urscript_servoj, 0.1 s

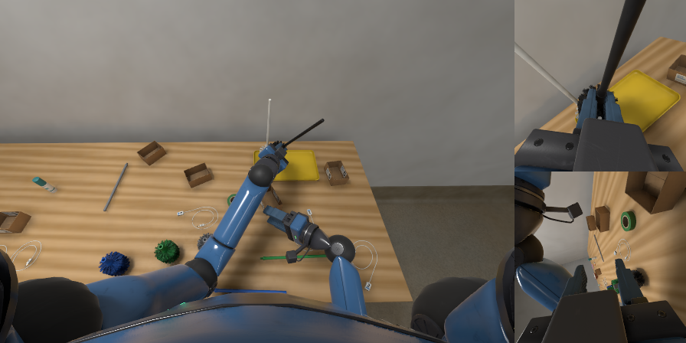R joints 0 -31 132 62 -60 24, 369 -43 1015, 56 77 -31, -17 -26 -95, 46. L joints -32 13 98 -11 -46 -22, 632 -92 1038, 84 -36 -40, -53 -68 -50, 15. Torso joints 726. Base. Head 0 55. Camera 102 0 1641, 57 0 -82, 0 -100 0
servoj([-0.0078, -0.5415, 2.3005, 1.0811, -1.0492, 0.4138]) # right
rq_move(130) # right
servoj([-0.5584, 0.2354, 1.7100, -0.1960, -0.8035, -0.3773]) # left
rq_move(215) # left
set_torso([0.726])
set_base([0.000, 0.000, 0.0000])
set_head([-0.0015, 0.9598])

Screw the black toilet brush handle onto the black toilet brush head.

servoj([-0.0424, -0.5706, 2.3051, 1.0437, -1.0825, 0.0735]) # right
servoj([-0.5750, 0.3611, 1.5141, -0.2240, -0.8201, -0.0173]) # left
rq_move(254) # left
set_base([0.000, 0.000, -0.0003])
set_head([-0.0035, 0.9600])
